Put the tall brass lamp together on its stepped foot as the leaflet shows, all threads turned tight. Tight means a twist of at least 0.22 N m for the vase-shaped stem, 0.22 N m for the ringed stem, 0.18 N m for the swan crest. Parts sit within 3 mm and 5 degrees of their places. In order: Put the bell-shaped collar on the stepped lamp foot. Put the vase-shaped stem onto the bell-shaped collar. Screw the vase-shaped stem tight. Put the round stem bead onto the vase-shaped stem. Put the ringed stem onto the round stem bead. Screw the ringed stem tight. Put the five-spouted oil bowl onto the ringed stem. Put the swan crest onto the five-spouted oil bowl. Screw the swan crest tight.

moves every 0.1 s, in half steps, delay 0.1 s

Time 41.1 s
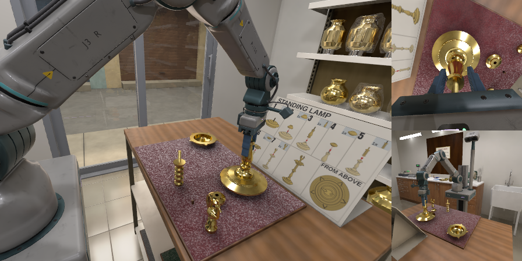C524 R540578387500600500455500411043e483476336

R500500500501370502500
R500502500500386500500
R500500500502430499500
R500498500500474500500
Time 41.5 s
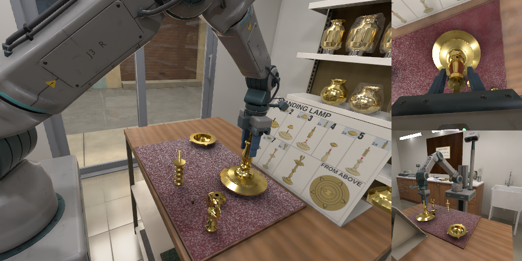C524 R540578387500600500535500406043e487479330

R500500500
hold
hold
hold
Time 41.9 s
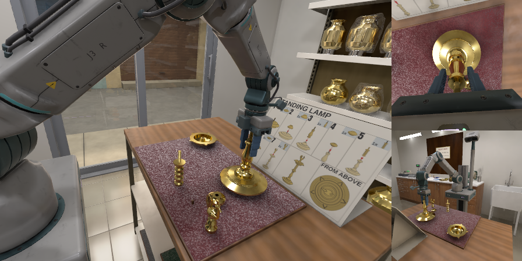C524 R540578387500600500540500408043e488479329

R500500500500500500460
R500500500500500500460
R500500500500500500469
hold
